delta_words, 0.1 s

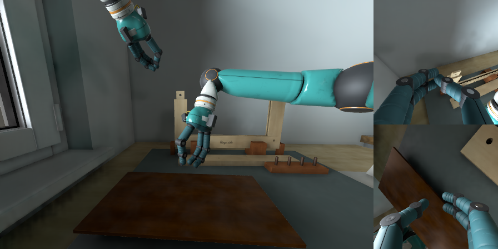R 6 157 317, -29 92 -26, 68 39 62, 24, tips 0 -21 145, 12 20 147, -12 20 147. L -113 -127 463, 28 60 75, 92 4 -38, 0, tips 0 6 145, 12 -3 146, -12 -3 146. Base. Head -29 10. Camera 235, 0 18 98, 100 0 0

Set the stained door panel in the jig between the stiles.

R down 2 open 1t500500500i500500500m500500500 L right 0t500500499i500500499m500500499
